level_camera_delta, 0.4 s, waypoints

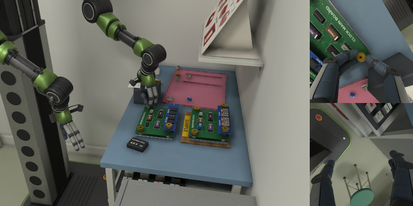R -316 721 917, 23 96 -17, 60 -28 -75, 126, tips 0 -75 146, 12 74 147, -12 74 147. L -18 655 1105, 8 99 -14, -57 16 81, 16, tips 0 17 145, 12 -15 146, -12 -16 146. Base. Camera 1503, 1 51 86, 100 -2 0

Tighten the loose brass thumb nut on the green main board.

R500500500i500500500m500500500 L500500500501497500499t500501500i500499500m500499500 B500500500
